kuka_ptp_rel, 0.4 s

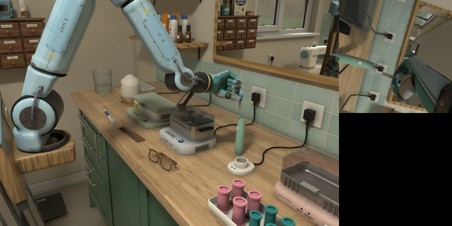R joints 20 21 -3 129 -23 -49 -57, 815 -270 218, 67 -64 -38, 72 68 14, 0, tips 18 36 106, 19 54 108, 6 45 63, -10 43 56, -22 42 51. Torso joints 665. Camera 162 -920 483, 47 82 -34, 87 -50 0

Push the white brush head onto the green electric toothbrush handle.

PTP_REL {A1 -1.06, A2 2.23, A3 -0.06, A4 -1.95, A5 -1.64, A6 0.30, A7 -2.44}
SET_thumb({thumb_x -0.7, thumb_y -4.2, thumb_z 2.1})
SET_index({index_x -1.2, index_y 3.9, index_z 2.9})
